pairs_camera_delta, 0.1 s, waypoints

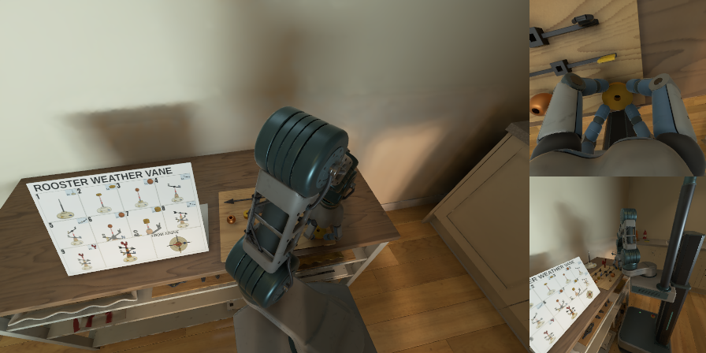R 179 174 756, 0 66 75, 67 55 -49, 47, tips 0 -34 157, 33 0 157, 0 33 157, -33 0 157. Base. Head -13 48. Camera 723, 0 -67 -75

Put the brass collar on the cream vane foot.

position x=-12 y=-66 z=-6 rotation rx=+2.8 ry=-3.1 rz=-4.0 grip=-15 thumb thumb_x=+0 thumb_y=+6 thumb_z=-2 index index_x=-12 index_y=+0 index_z=-5 middle middle_x=+0 middle_y=-13 middle_z=-4 ring ring_x=+12 ring_y=+0 ring_z=-4 | base forward=+0 left=+0 turn_left=+0.0 | head pan=-0.1 tilt=+0.0
